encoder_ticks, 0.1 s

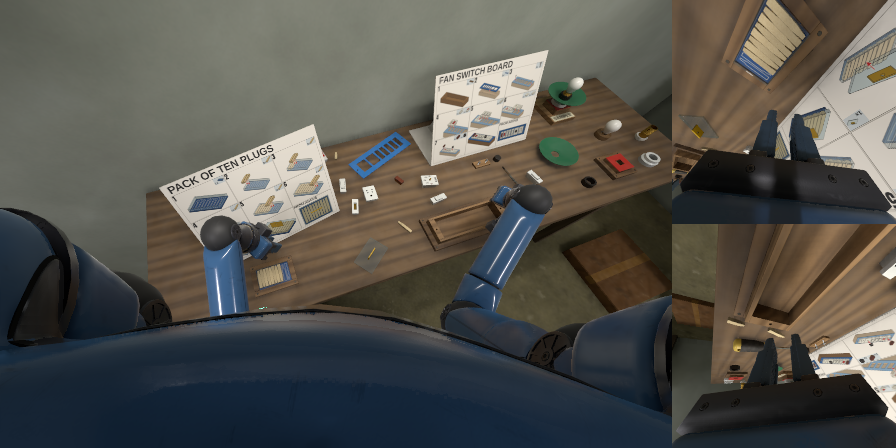R joints 27 10 101 0 -76 0, 560 -463 96, 51 -26 -82, 46 89 0, 22. L joints 13 -21 137 16 -102 -44, 346 217 93, 29 -21 -93, 58 81 -1, 22. Torso joints 685. Base. Camera 93 8 789, 44 5 -90, 11 -99 0
2360,2165,3195,2050,1184,2046,22,2201,1809,3605,2233,893,1548,22,685,0,0,2048

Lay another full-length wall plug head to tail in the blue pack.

2361,2166,3193,2051,1185,2045,22,2198,1808,3606,2231,894,1551,22,685,2,4,2035
